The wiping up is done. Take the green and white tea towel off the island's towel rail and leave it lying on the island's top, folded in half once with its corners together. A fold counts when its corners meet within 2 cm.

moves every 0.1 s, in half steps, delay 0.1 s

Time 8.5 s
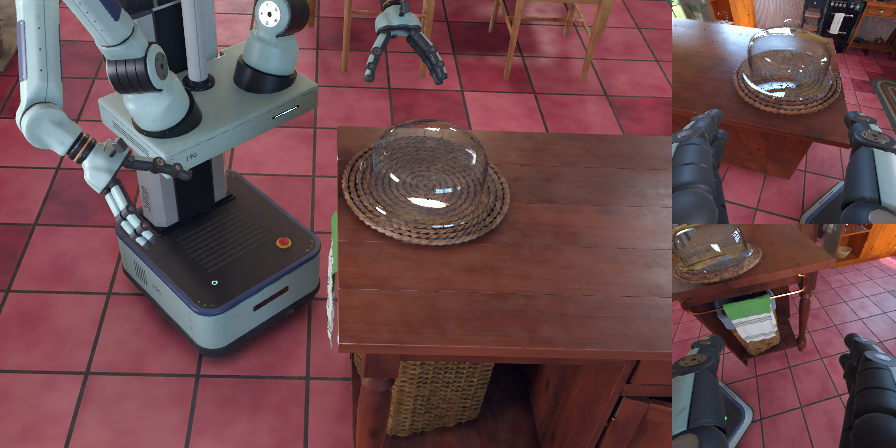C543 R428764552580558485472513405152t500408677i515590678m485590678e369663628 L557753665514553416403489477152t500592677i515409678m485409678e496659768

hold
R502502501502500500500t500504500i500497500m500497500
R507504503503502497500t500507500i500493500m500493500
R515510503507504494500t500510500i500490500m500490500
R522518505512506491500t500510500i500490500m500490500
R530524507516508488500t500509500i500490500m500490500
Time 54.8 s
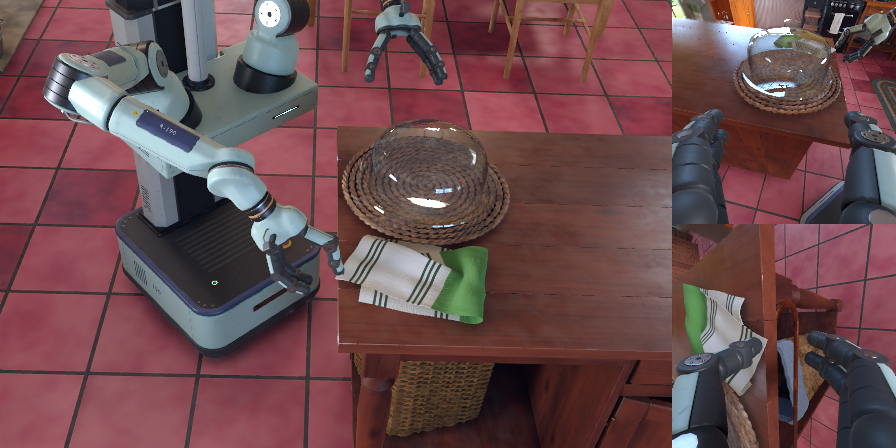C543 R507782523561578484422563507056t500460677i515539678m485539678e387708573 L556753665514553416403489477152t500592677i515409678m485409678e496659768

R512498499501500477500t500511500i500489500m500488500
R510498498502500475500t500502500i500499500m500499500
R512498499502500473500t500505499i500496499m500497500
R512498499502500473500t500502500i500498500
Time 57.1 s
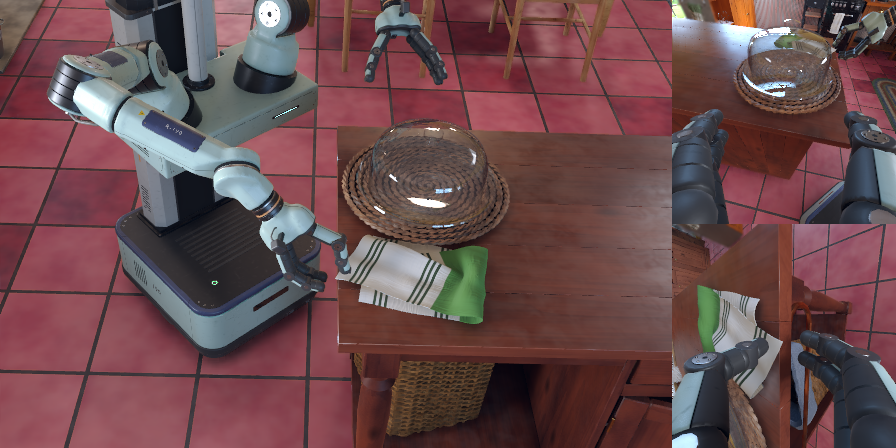C543 R512780523563576482424565506040t500468677i515530678m485530678e391708573 L557753665514553416403489477152t500592677i515409678m485409678e496659768

R500510500
R501504498500500502500
R501502494500498502500
R501502487500496502500
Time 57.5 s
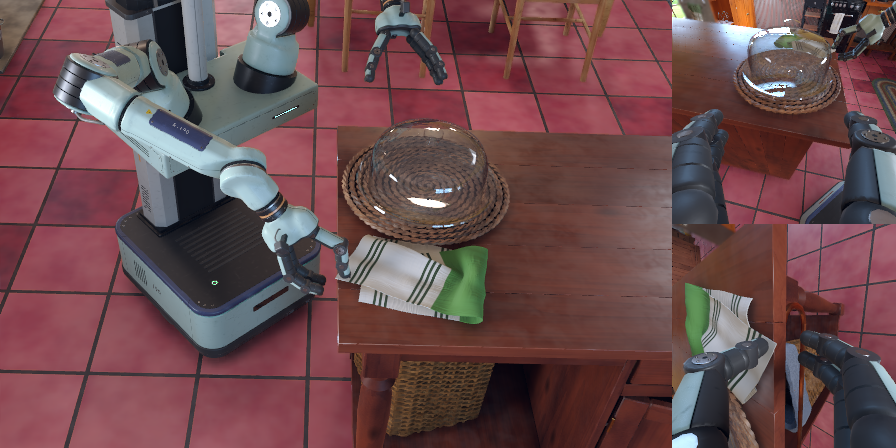C543 R512782522560578482421562505040t500468677i515530678m485530678e393708573 L556753665514553416403489477152t500592677i515409678m485409678e496659768

R502502483500496502500
R503502479500496502500
R505500476500494502500
R505500476500494502500t500501500
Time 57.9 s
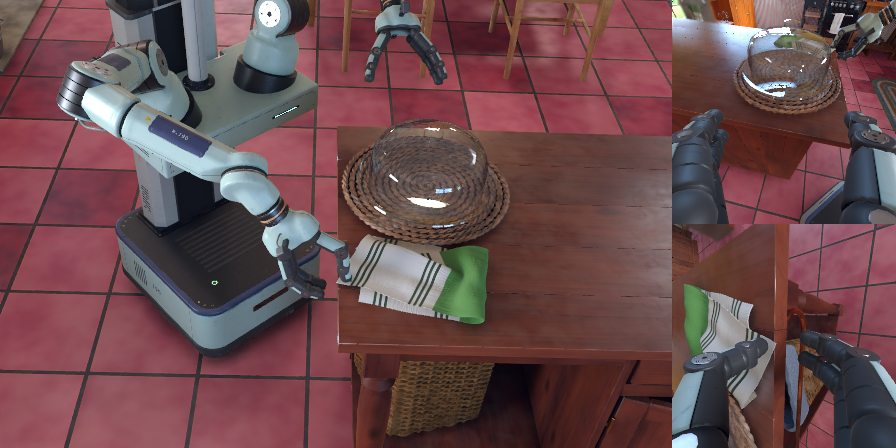C543 R513782519559579484420561503041t500467677i515530678m485530678e394711571 L556753665514553416403489477152t500592677i515409678m485409678e496659768

R505500478499494502500
R505500478499494502500
R505500478500494502500
R505500478500494502500t500501500
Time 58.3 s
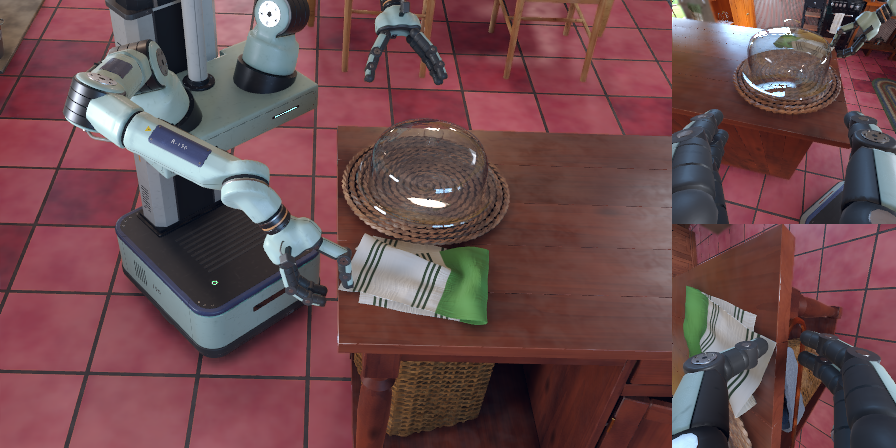C543 R513782514559580486419559499040t500467677i515530678m485530678e397716569 L556753665514553416403489477152t500592677i515409678m485409678e496659768

R505500478499494502500
R503500479499496502500
R504500481500496502500t500501500
R503500485500496502500
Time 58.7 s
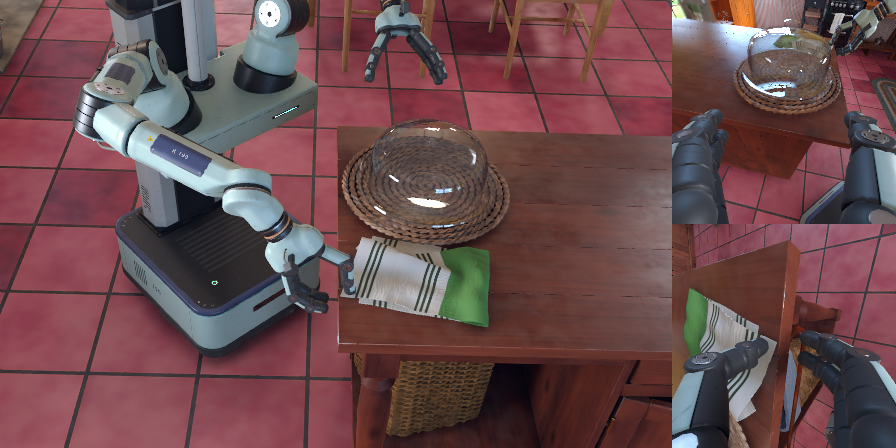C543 R514782510558581489419558496040t500468677i515530678m485530678e401720568 L556753665514553416403489477152t500592677i515409678m485409678e496659768

R504502491
R501502496t500501500
hold
hold
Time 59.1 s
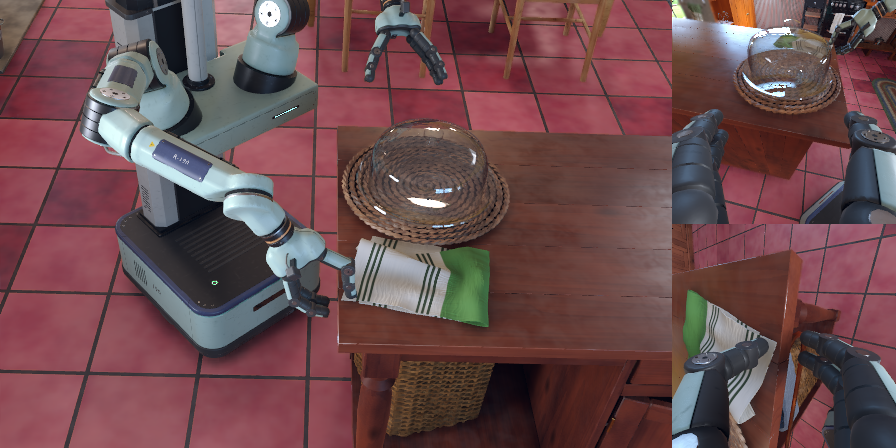C543 R515782508558581490419558494040t500468677i515530678m485530678e403722567 L556753665514553416403489477152t500592677i515409678m485409678e496659768

R499502496
R500500492
R499500486500502502500
R500500484499504504500
R499500480499504504500e512514499
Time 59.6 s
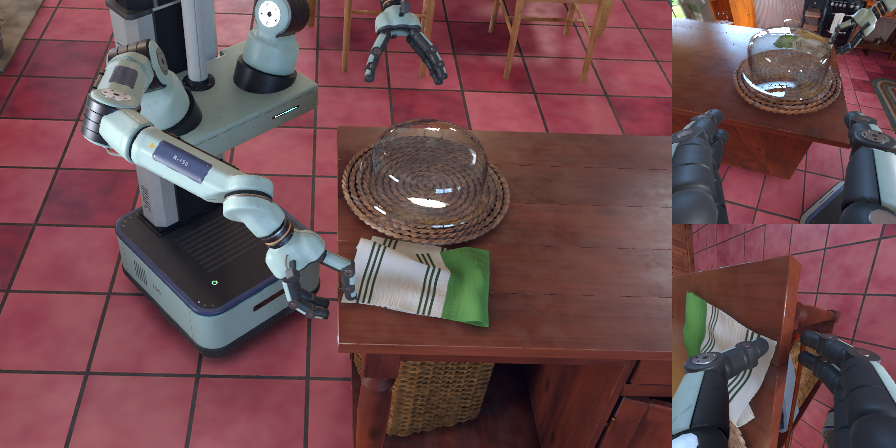C543 R515782506558581490418557495040t500468677i515530678m485530678e404723567 L556753665514553416403489477152t500592677i515409678m485409678e496659768

R499500480500504502500e513520495
R499502478500504502500e514518497
R500500482499504502500
R501502487499504502500
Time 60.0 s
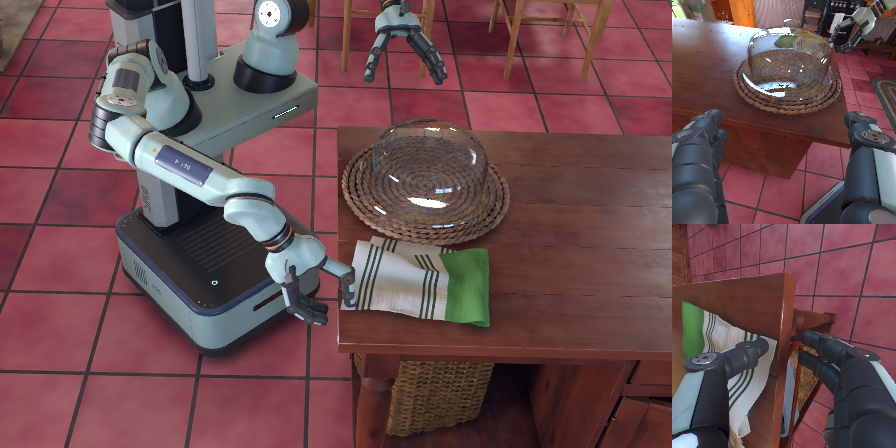C543 R514782502556582489417556497040t500468677i515530678m485530678e407726567 L556753665514553416403489477152t500592677i515409678m485409678e496659768

R500502490
R499502494500502502500
hold
hold
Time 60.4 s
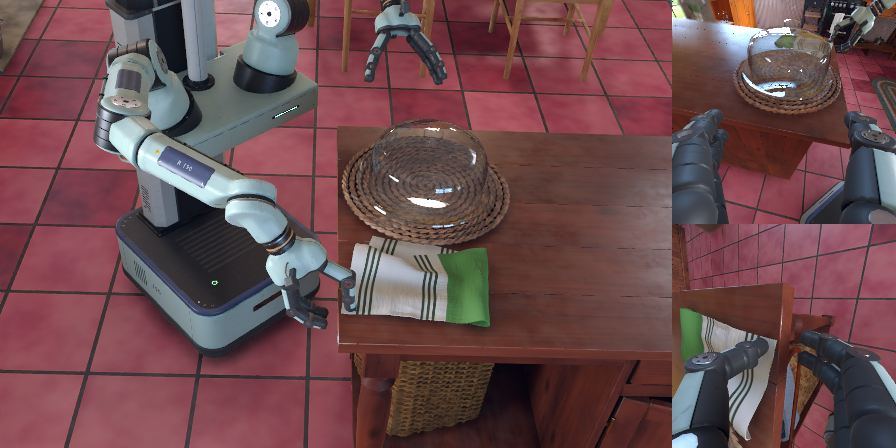C543 R514782500555583487416555498040t500468677i515530678m485530678e409726567 L556753665514553416403489477152t500592677i515409678m485409678e496659768

hold
R500498500
R500492500
R500482500
R501474504t500499500i500502500m500502500
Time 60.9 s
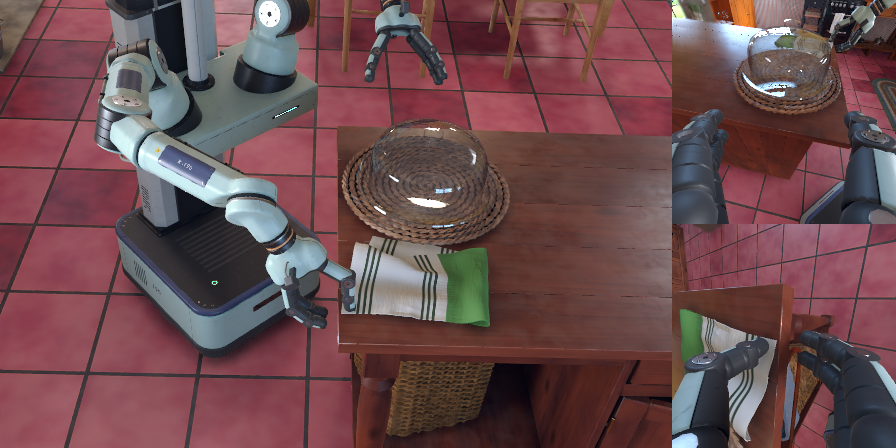C543 R514781500554583487416554499039t500469677i515530678m485530678e409726567 L556753665514553416403489477152t500592677i515409678m485409678e496659768

R499470521499502496500t500494500i500505500m500505500
R497472540497504495500t500491500i500509500m500508500
R494472555496504493500t500491500i500509500m500508500
R494476563496506493500i500506500m500506500
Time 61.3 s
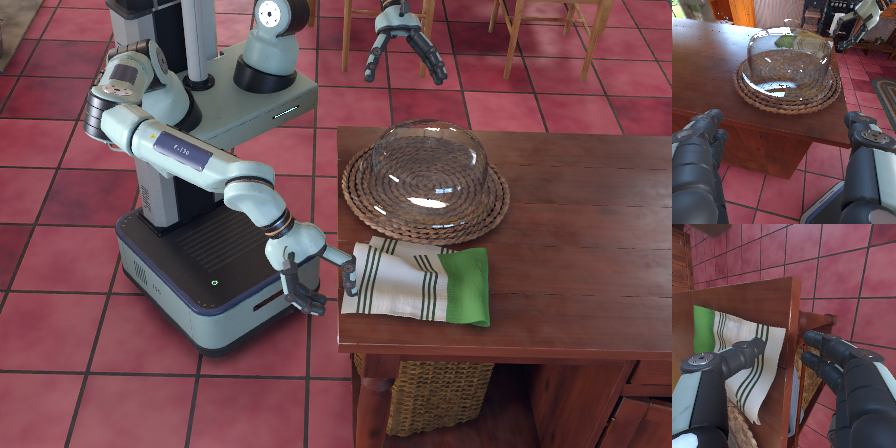C543 R514775505556581485418557499052t500462677i515536678m485536678e405721568 L556753665514553416403489477152t500592677i515409678m485409678e496659768

R493478565496506493500
R493478565498506492500
R494478563498504492500
R495480559498504492500
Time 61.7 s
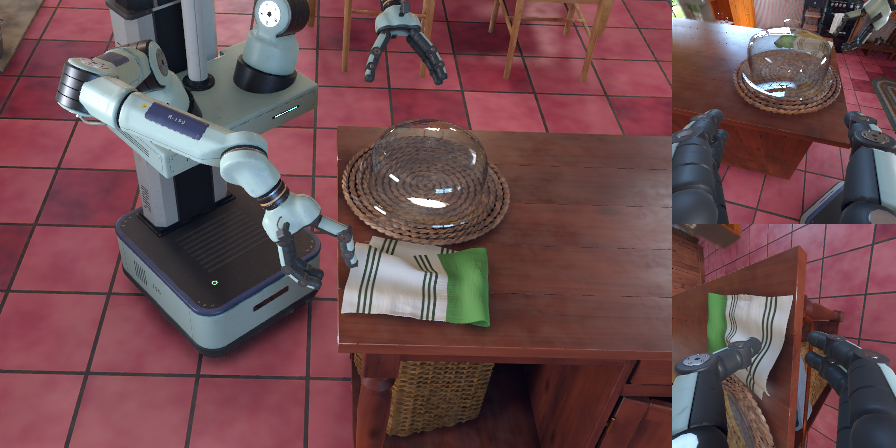C543 R513770519560578480421561502059t500458677i515540678m485540678e394709572 L556753665514553416403489477152t500592677i515409678m485409678e496659768

R496484546499504494500
R497490531499502496500
hold
R499500504500500500500
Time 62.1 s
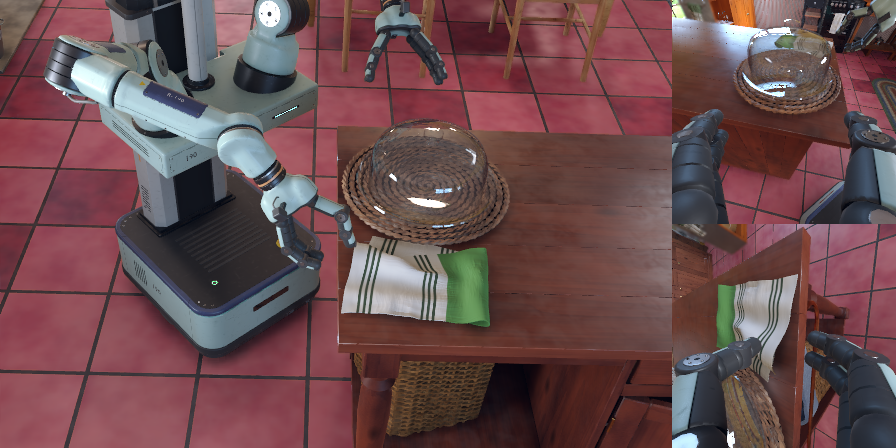C543 R512767527562575477424564502059t500458677i515540678m485540678e388701577 L556753665514553416403489477152t500592677i515409678m485409678e496659768

hold
hold
hold
R503504505501498504500
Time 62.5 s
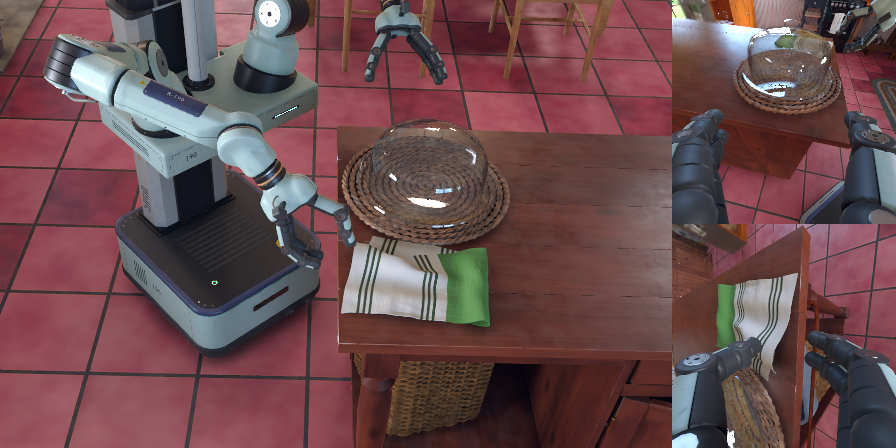C543 R512767527562575477423564503059t500458677i515540678m485540678e388700578 L556753665514553416403489477152t500592677i515409678m485409678e496659768

R508510515502496508500
R515516529504494516500
R517522539507494521500
R521526546507492523500
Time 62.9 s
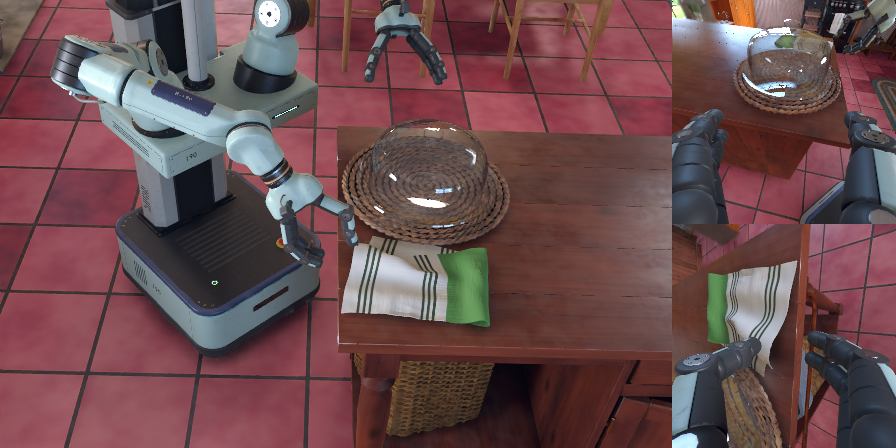C543 R514770532557580481419558501059t500458677i515540678m485540678e392700577 L556753665514553416403489477152t500592677i515409678m485409678e496659768

R518530543507492521500
R513528530504496516500
R506524517
R502520510500500502500
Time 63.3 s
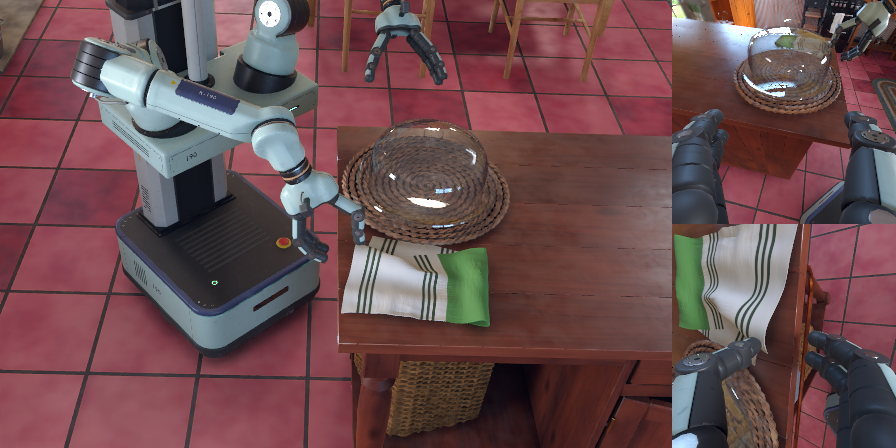C543 R517776539547587486412547500059t500458677i515540678m485540678e401701577 L557753665514553416403489477152t500592677i515409678m485409678e496659768

R501522506
R501522506
R501520506
R501514504
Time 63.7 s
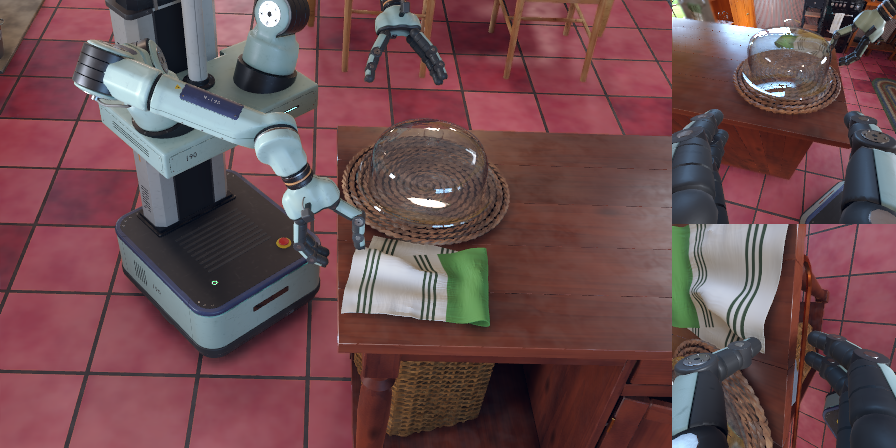C543 R517780541547587486412547500059t500458677i515540678m485540678e402702577 L556753665514553416403489477152t500592677i515409678m485409678e496659768

R500510502
R501506504
R502502508
R505502513
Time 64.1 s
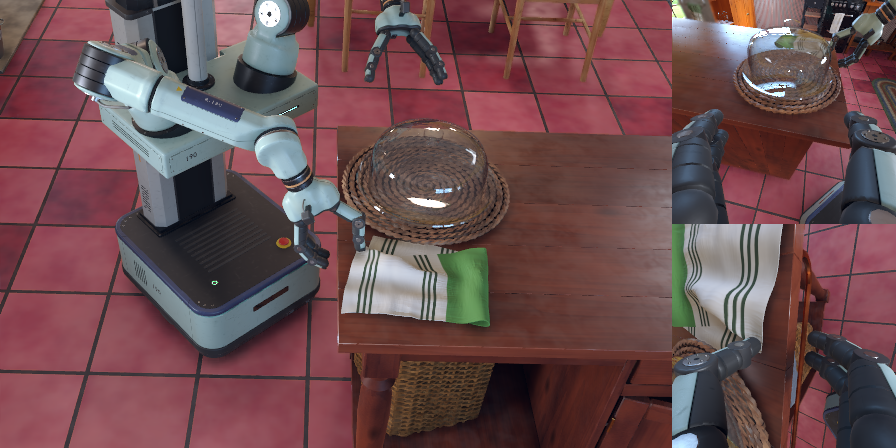C543 R517782541547587486412547500060t500458677i515540678m485540678e402702576 L556753665514553416403489477152t500592677i515409678m485409678e496659768

R508502517
R506500519
R506500519
R506502515
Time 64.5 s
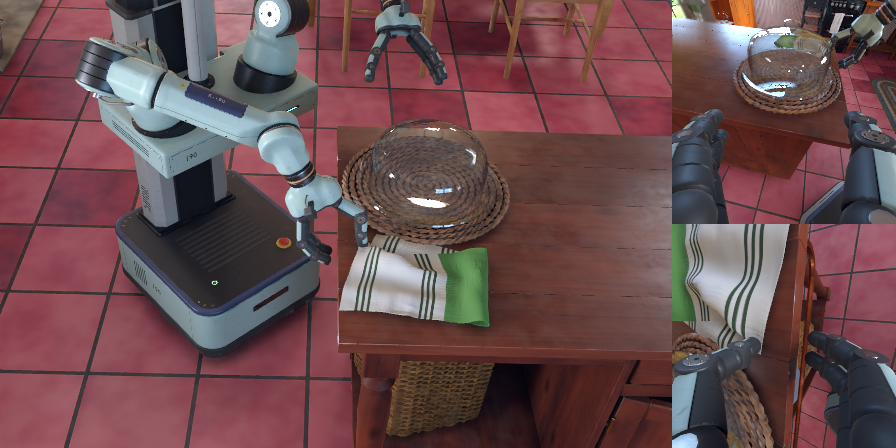C543 R519782545547587486412547500060t500458677i515540678m485540678e403701577 L556753665514553416403489477152t500592677i515409678m485409678e496659768

R505502511
R503498505
R500492502t500501500
R500486500
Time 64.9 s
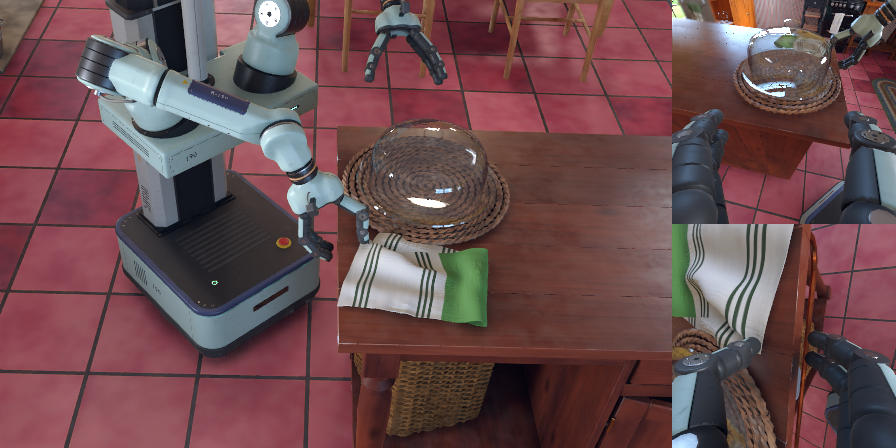C543 R519782547547587486412547500060t500458677i515540678m485540678e403700578 L556753665514553416403489477152t500592677i515409678m485409678e496659768

R500478498
R500472490500502498500
R495470481497504495500
R492472465494510491500
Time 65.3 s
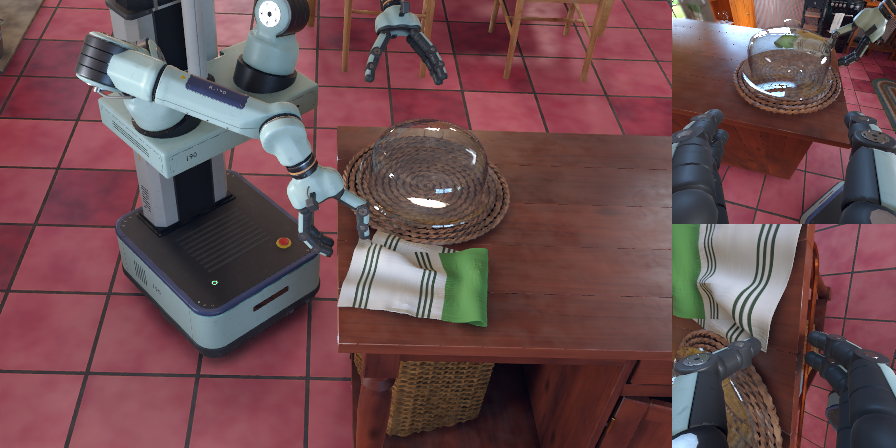C543 R519777545547587485412548501060t500458677i515540678m485540678e403699579 L557753665514553416403489477152t500592677i515409678m485409678e496659768

R489472453493514489500
R488472447493514489500
R486470448493514487500
R488470449493514487500
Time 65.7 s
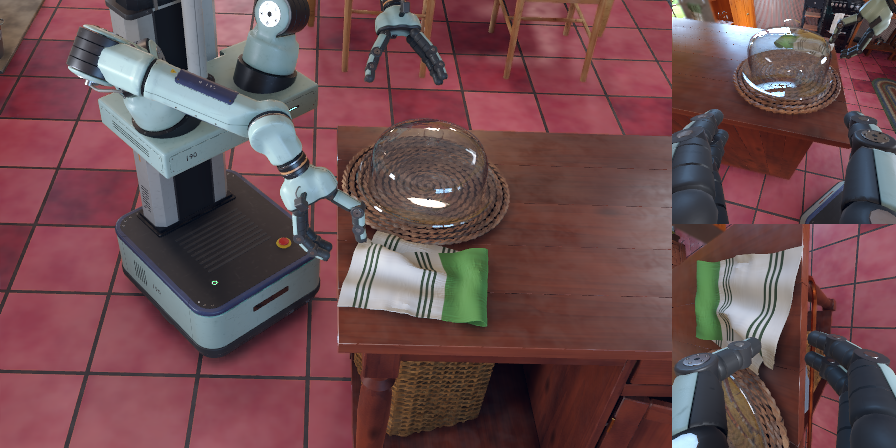C543 R517771536552582477416554506060t500458677i515540678m485540678e399696580 L556753665514553416403489477152t500592677i515409678m485409678e496659768

R489474453493514487500
R491480463494510491500
R495486477497506495500
R497494488497504497500
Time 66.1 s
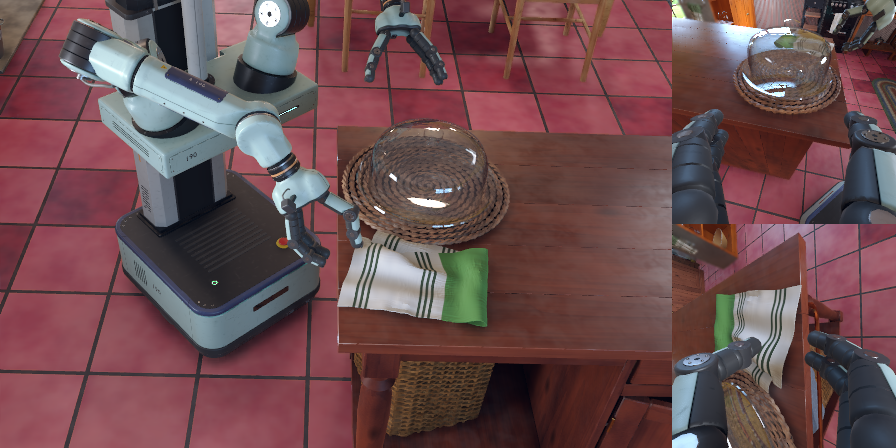C543 R515766527556577469421561510060t500458677i515540678m485540678e396694581 L556753665514553416403489477152t500592677i515409678m485409678e496659768

hold
R500500500
hold
hold
R497508495500498502500
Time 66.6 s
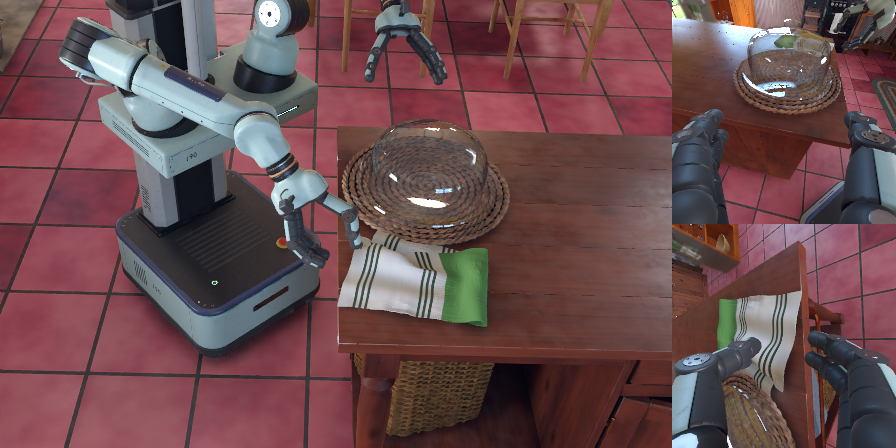C543 R515766526556576468422562511060t500458677i515540678m485540678e396694582 L556753665514553416403489477152t500592677i515409678m485409678e496659768

R493516487502496501500
R488530474502492501500
R484540467503488503500
R483544461503486503500
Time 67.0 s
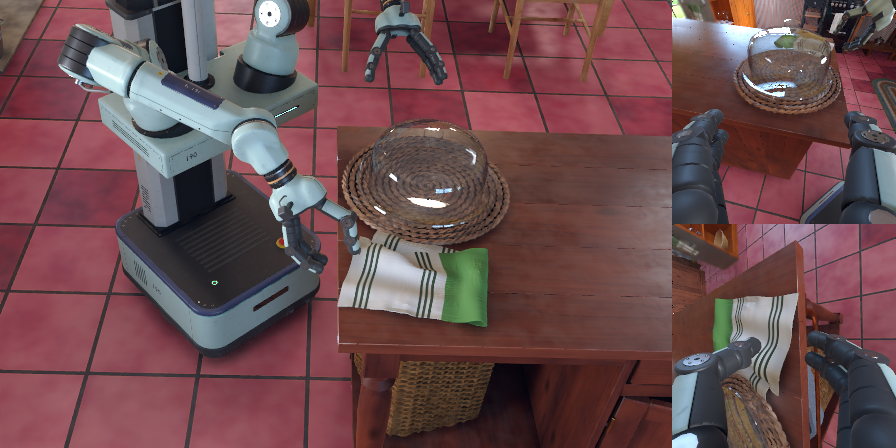C543 R514769523556577470421561509060t500458677i515540678m485540678e395697579 L556753665514553416403489477152t500592677i515409678m485409678e496659768

R483544463503488503500
R487540472502492501500
R492534483502494500500
R496528493
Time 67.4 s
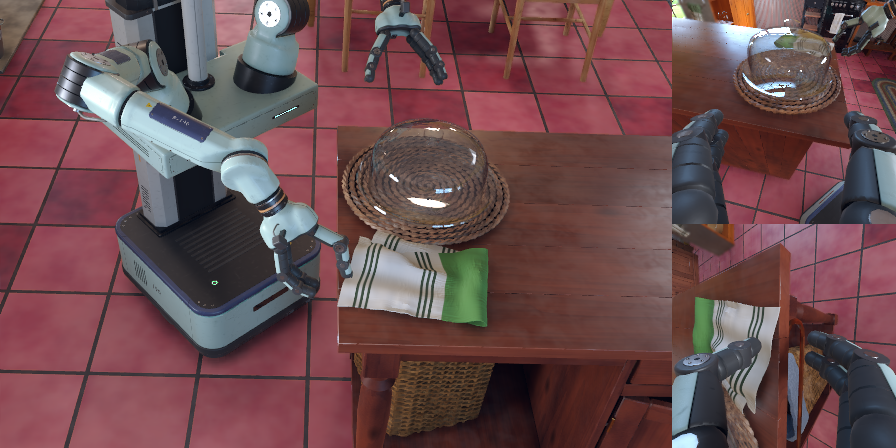C543 R510778516556579476419559504059t500458677i515540678m485540678e393708573 L556753665514553416403489477152t500592677i515409678m485409678e496659768

R500524498
R500516502
R500510502
R502506501
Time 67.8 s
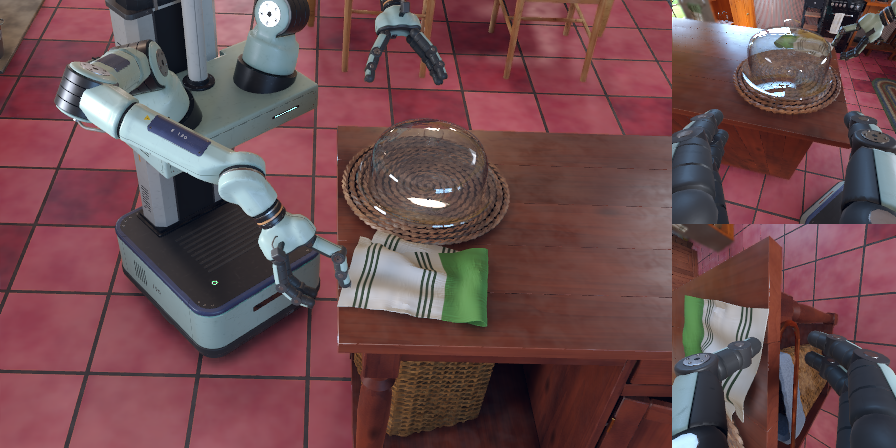C543 R510783515557579478419559503059t500458677i515540678m485540678e393711571 L556753665514553416403489477152t500592677i515409678m485409678e496659768

R507502503
R510502506
R514502507
R516502509
